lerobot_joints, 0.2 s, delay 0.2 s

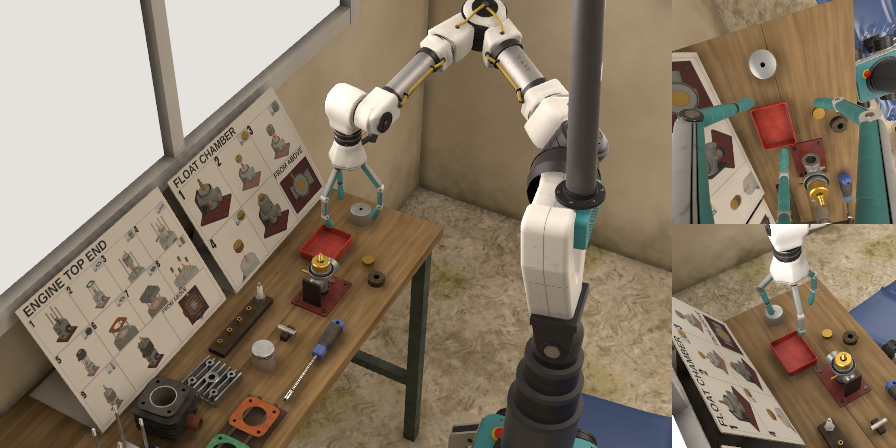R joints 119 46 -113 122 100 -76 -56, 529 -163 102, 0 0 -100, -61 79 0, 103, tips 0 -58 199, 50 29 200, -50 29 200. Torso joints 264. Camera -106 1427 1544, 29 -70 -65, -93 -38 -1
{"j1.pos": 119.5, "j2.pos": 46.2, "j3.pos": -113.3, "j4.pos": 122.3, "j5.pos": 100.1, "j6.pos": -76.4, "j7.pos": -56.0, "grip.pos": 59, "thumb_x.pos": 0.0, "thumb_y.pos": -58.1, "thumb_z.pos": 199.4, "index_x.pos": 50.4, "index_y.pos": 28.8, "index_z.pos": 199.7, "middle_x.pos": -50.3, "middle_y.pos": 29.1, "middle_z.pos": 199.8, "t1.pos": 264.5}

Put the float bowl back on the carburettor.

{"j1.pos": 117.5, "j2.pos": 56.0, "j3.pos": -118.1, "j4.pos": 121.9, "j5.pos": 94.2, "j6.pos": -75.3, "j7.pos": -65.2, "grip.pos": 59, "thumb_x.pos": 0.0, "thumb_y.pos": -58.4, "thumb_z.pos": 199.3, "index_x.pos": 50.7, "index_y.pos": 28.9, "index_z.pos": 199.7, "middle_x.pos": -50.9, "middle_y.pos": 29.0, "middle_z.pos": 200.0, "t1.pos": 264.4}
